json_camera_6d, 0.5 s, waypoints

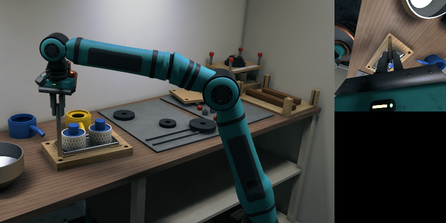R -371 2 1413, -6 93 36, -99 -11 11, 15. Base. Camera 749, 6 -93 -36
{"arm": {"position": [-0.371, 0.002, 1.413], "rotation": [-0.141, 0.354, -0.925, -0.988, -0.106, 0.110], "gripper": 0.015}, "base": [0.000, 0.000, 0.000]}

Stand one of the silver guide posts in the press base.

{"arm": {"position": [-0.370, 0.004, 1.415], "rotation": [-0.141, 0.353, -0.925, -0.988, -0.107, 0.110], "gripper": 0.000}, "base": [0.000, 0.000, 0.000]}
